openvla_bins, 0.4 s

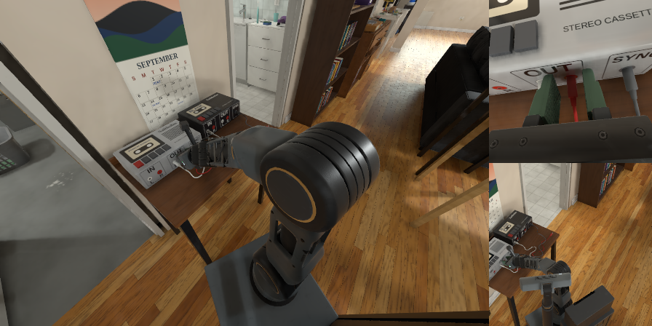R -220 -27 619, -66 -1 75, 62 -58 54, 30. Base. Camera 489, 0 -68 -73

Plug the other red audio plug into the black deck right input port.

144 115 108 132 140 145 82 128 128 128
